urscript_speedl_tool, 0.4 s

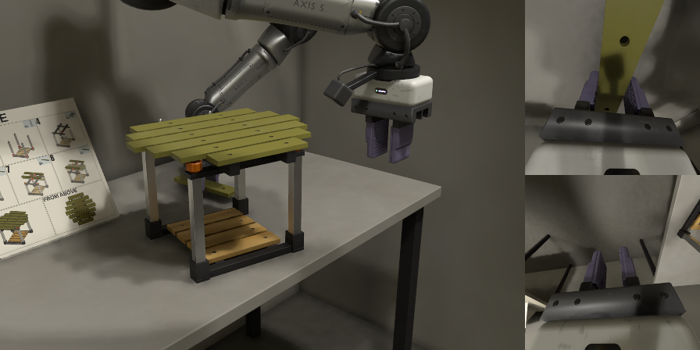R 173 257 797, 1 100 -1, -73 1 68, 24. L -152 543 1431, 0 100 0, -62 0 -79, 41. Base. Camera 1317, 0 35 94, 100 1 0

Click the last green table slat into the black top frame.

speedl(in_tool([0.000, 0.000, 0.000, 0.00, 0.00, 0.00]), a=5) # right
rq_move(189) # right
speedl(in_tool([0.009, 0.019, -0.250, -0.01, 0.00, -0.12]), a=5) # left
rq_move(168) # left
set_base([0.000, 0.000, 0.000])
